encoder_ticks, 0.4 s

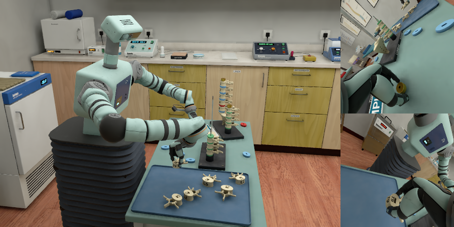R joints 71 74 -64 95 158 -109 -68, 439 -274 98, 0 -1 -100, -75 66 -1, 17, tips 12 19 104, 12 59 105, 6 37 56. L joints 30 59 -32 125 72 -71 30, 438 182 15, 0 0 -100, -71 71 0, 21, tips 13 -16 104, 13 -62 105, 5 -37 62. Torso joints 179. Base. Camera 665 -1331 724, -21 91 -36, 97 22 -1
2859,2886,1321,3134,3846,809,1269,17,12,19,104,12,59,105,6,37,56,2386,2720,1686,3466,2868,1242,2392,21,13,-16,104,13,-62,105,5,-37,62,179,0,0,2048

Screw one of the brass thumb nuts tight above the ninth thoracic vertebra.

2939,2867,1346,3183,3767,1030,1542,2,14,37,99,15,42,100,6,37,54,2386,2721,1687,3466,2869,1242,2392,21,13,-16,105,13,-63,105,5,-37,62,179,0,0,2048
